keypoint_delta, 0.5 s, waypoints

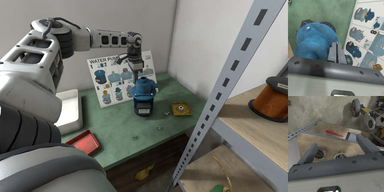R 338 473 -394, 0 100 0, -78 0 63, 110. L -46 332 546, 0 100 0, -34 0 94, 2. Base. Head 39 39. Camera 520, 0 63 78, 100 0 0

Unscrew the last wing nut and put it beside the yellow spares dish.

R500500500 L529423482505500498494500505 B500500500
